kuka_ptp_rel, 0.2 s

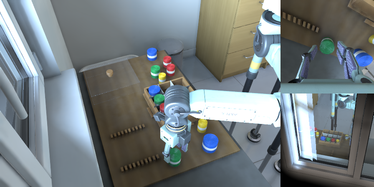R joints -67 96 86 95 83 93 41, 731 171 76, 0 0 -100, -94 -34 0, 60. Torso joints 617. Base. Camera 950 540 781, -22 -68 -70, -93 37 -7

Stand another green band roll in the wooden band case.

PTP_REL {A1 0.06, A2 -0.33, A3 0.39, A4 0.07, A5 0.36, A6 -0.35, A7 -0.07}
